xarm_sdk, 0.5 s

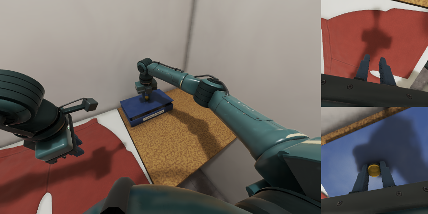R 640 -100 893, 17 2 -99, 14 -99 0, 25. L 338 158 980, 21 6 -98, -94 -27 -22, 22. Base. Head -17 40. Camera 111 -25 1271, 73 -22 -64, -29 -96 0
right.set_servo_cartesian([640.0, -100.3, 892.7, 179.9, -9.6, 8.0])
right.set_gripper_position(193)
left.set_servo_cartesian([337.9, 158.4, 979.6, -167.2, 0.2, -74.0])
left.set_gripper_position(170)
base.move(0.0, 0.0, 0.0)
head.move(-17.0, 40.0)

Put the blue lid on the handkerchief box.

right.set_servo_cartesian([640.3, -100.2, 873.5, 179.9, -9.7, 8.0])
right.set_gripper_position(90)
left.set_servo_cartesian([337.6, 158.4, 979.7, -167.2, 0.2, -74.0])
base.move(0.1, 0.0, 0.0)
head.move(-17.1, 40.1)
